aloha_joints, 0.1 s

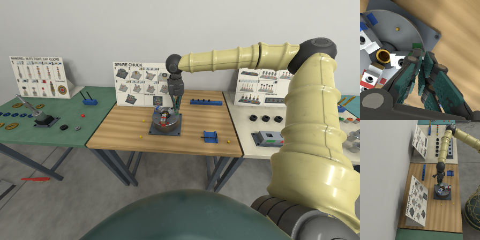R joints 116 44 69 112 -74 -81 67, 679 -146 988, 0 0 -100, -7 -100 0, 6. Torso joints 576. Base. Head -15 45. Camera 129 -22 1427, 68 -18 -71, -26 -97 0
[2.027, 0.759, 1.196, 1.955, -1.286, -1.410, 1.176, 0.06, 0.576, 0.000, 0.000, 0.000, -0.261, 0.785]

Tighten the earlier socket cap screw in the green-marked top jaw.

[2.042, 0.754, 1.177, 1.955, -1.282, -1.397, 1.393, 0.19, 0.575, 0.000, 0.000, 0.000, -0.259, 0.784]
